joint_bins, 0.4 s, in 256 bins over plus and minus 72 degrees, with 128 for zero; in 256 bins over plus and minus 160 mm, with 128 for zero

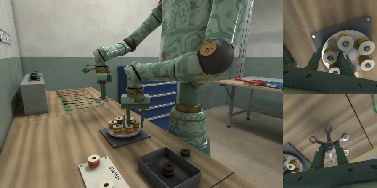R joints 44 26 -72 84 78 -97 90, 418 -136 111, 1 0 -100, -10 -100 0, 27. L joints 21 23 -63 93 58 -100 -14, 301 105 45, 0 0 -100, 98 -22 0, 42. Torso joints 511. Base. Camera 437 715 320, -25 -94 -23, -97 25 1

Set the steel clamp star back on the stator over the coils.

128 127 127 128 128 127 130 1 130 131 130 140 137 114 137 97 128 128 128 128
